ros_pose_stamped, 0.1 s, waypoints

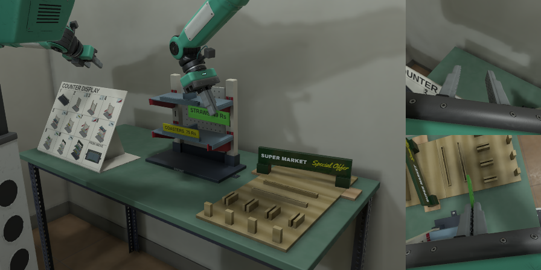R 248 -508 235, -19 -46 -87, -91 42 -3, 2. L 494 37 335, 86 1 -51, 0 -100 -1, 42. Base. Camera -771 -791 478, 91 28 -29, 29 -96 -2
right_pose: {position: {x: 0.2482, y: -0.5079, z: 0.2351}, orientation: {x: 0.518, y: -0.817, z: 0.148, w: 0.208}}
right_gripper: {position: 0.0025}
left_pose: {position: {x: 0.4944, y: 0.0372, z: 0.3351}, orientation: {x: -0.868, y: 0.001, z: -0.497, w: 0.005}}
left_gripper: {position: 0.0425}
base: {forward: 0.0000, left: 0.0000, turn_left: 0.000}

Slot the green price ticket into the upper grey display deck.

right_pose: {position: {x: 0.2977, y: -0.4301, z: 0.2851}, orientation: {x: 0.506, y: -0.823, z: 0.142, w: 0.214}}
right_gripper: {position: 0.0002}
left_pose: {position: {x: 0.4947, y: 0.0376, z: 0.3350}, orientation: {x: -0.868, y: 0.001, z: -0.497, w: 0.005}}
base: {forward: 0.0001, left: 0.0002, turn_left: 0.000}
